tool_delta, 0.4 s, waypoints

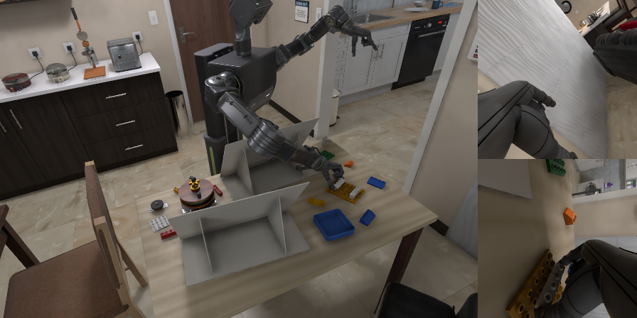R 345 791 911, 42 81 -41, 69 0 72, 41, tips 13 7 105, 13 85 105, 5 37 62, -8 34 55, -18 33 50. L 517 364 1274, 28 94 -20, -77 34 54, 55, tips 13 6 104, 12 -86 105, 5 -36 62, -9 -34 55, -19 -34 49. Base. Camera 817, -5 57 82, 100 8 0

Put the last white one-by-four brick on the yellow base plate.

R500500499500500500482t500512499i500486502m500500498r500500499l500500499 L500500500500500500501t499501500i500500500m500500500r500500500l500500500 B500500500
